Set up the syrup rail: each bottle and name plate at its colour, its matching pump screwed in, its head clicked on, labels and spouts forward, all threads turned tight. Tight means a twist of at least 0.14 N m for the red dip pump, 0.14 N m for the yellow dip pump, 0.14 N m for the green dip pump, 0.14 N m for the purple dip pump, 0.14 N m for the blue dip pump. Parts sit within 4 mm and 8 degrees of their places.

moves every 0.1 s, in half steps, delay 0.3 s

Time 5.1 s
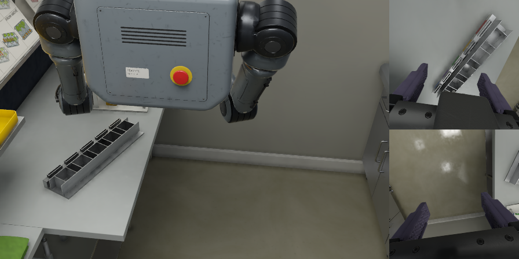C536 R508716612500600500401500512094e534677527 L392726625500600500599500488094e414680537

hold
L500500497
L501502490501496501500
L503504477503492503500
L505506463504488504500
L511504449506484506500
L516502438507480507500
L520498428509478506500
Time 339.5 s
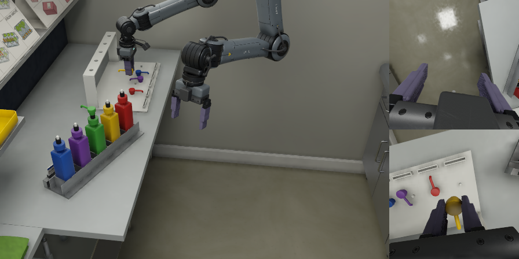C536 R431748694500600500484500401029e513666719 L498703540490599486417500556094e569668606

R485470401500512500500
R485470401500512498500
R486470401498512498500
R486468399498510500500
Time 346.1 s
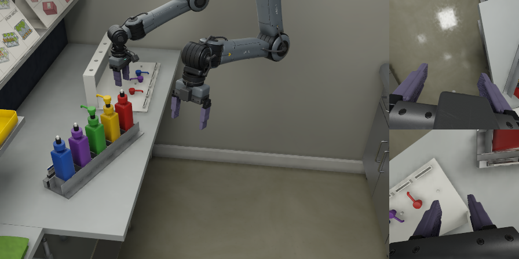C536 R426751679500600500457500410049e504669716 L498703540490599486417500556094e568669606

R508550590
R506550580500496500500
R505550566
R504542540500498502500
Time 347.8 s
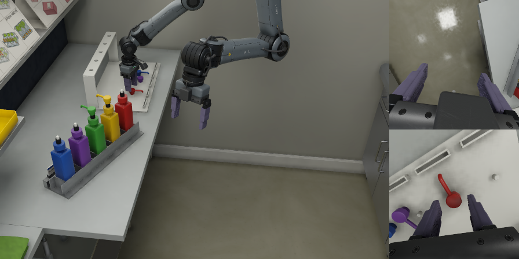C536 R429781715500600500462500407049e499669720 L498703540490599486417500556094e569669606

hold
hold
R500500500500500500460
R500500500500500500460
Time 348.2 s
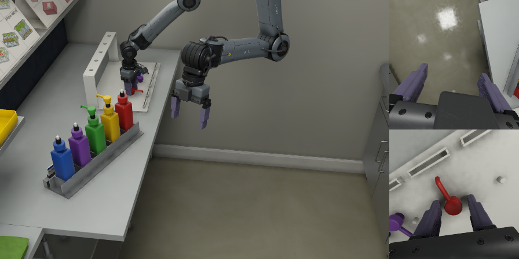C536 R429785715500600500462500407049e496670719 L498703540490599486417500556094e569669606

R500500500500500500460
hold
hold
R500500500500500500465
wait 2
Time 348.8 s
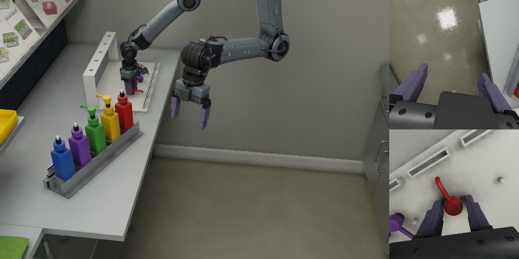C536 R429785715500600500462500407035e495670719 L498703540490599486417500556094e569669606

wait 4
R500484500500494500500
R501468496500486500500
R501456484500468498500e521492524
R500450467500448498500
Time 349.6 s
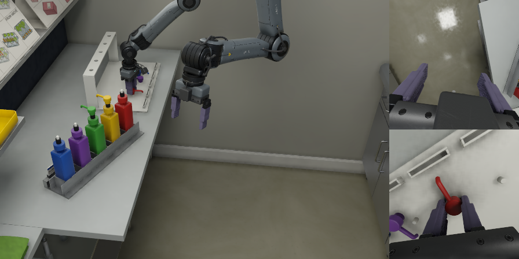C536 R429785715500600500463500407029e495670719 L498703540490599486417500556094e569669606

R500446449500436500500
R503446432498434500500
R503446420498434498500
R500446416500432498500
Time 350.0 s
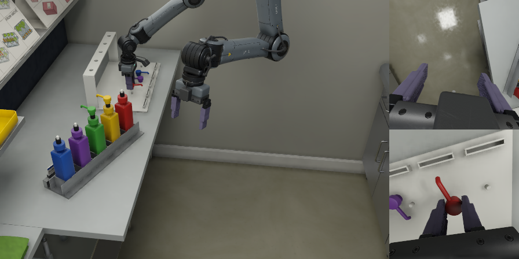C536 R429775710500600501492501400029e500668724 L498703540490599486417500556094e568669606

R502444416500432500500
R502444418500434500500
R503446420500434498500
R501446420500434498500
